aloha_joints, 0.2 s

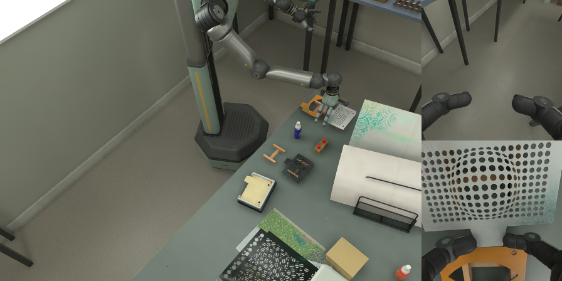R joints 34 5 6 58 -22 -90 132, 657 -286 826, 3 -2 -100, -46 -89 0, 28, tips 0 -26 129, 23 93 136, 0 20 131, -23 93 136. L joints -6 52 -30 128 9 -52 137, 533 245 963, 82 -6 -57, -8 -100 -1, 43, tips 0 31 129, 23 -102 129, 0 -30 131, -23 -102 129. Torso joints 830. Base. Camera 564 -1557 2293, -26 55 -80, 96 24 -15
[-0.110, 0.911, -0.530, 2.233, 0.150, -0.902, 2.399, 0.34, 0.000, 0.031, 0.129, 0.023, -0.102, 0.129, 0.000, -0.030, 0.131, -0.023, -0.102, 0.129, 0.599, 0.080, 0.100, 1.011, -0.388, -1.575, 2.305, 0.22, 0.000, -0.026, 0.129, 0.023, 0.093, 0.136, 0.000, 0.020, 0.131, -0.023, 0.093, 0.136, 0.830, 0.000, 0.000, 0.000]

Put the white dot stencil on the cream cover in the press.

[-0.110, 0.911, -0.530, 2.234, 0.151, -0.903, 2.398, 0.34, 0.000, 0.032, 0.129, 0.023, -0.102, 0.129, 0.000, -0.030, 0.131, -0.023, -0.102, 0.129, 0.476, 0.061, 0.170, 1.322, -0.459, -1.653, 2.251, 0.10, 0.000, -0.023, 0.128, 0.023, 0.091, 0.138, 0.000, 0.016, 0.130, -0.023, 0.091, 0.138, 0.830, 0.000, 0.000, 0.000]
